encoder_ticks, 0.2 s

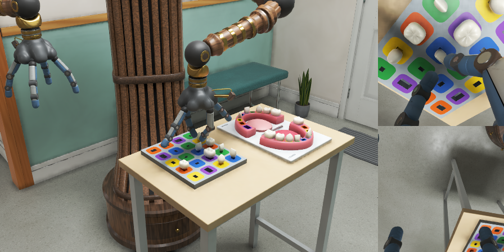R joints 74 77 -91 121 78 -96 -43, 556 -378 231, 0 0 -100, 0 100 0, 195, tips 0 -110 179, 109 0 179, 0 109 179, -109 0 179. L joints 37 77 -106 95 75 -76 -86, 680 136 83, 0 0 -100, 84 54 0, 18, tips 0 19 179, 146 0 157, 0 -19 179, -144 0 159. Torso joints 410. Base. Camera 1859 -44 689, -89 11 -43, 13 99 -2
2891,2919,1010,3426,2933,958,1554,195,0,-110,179,109,0,179,0,109,179,-109,0,179,2467,2926,848,3129,2903,1184,1074,18,0,19,179,146,0,157,0,-19,179,-144,0,159,410,0,0,2048

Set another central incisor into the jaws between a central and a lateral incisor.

2891,2919,1010,3426,2933,958,1554,195,0,-110,179,109,0,179,0,109,179,-109,0,179,2462,2912,833,3112,2891,1201,1068,18,0,19,178,146,0,157,0,-19,178,-147,0,157,410,0,0,2048
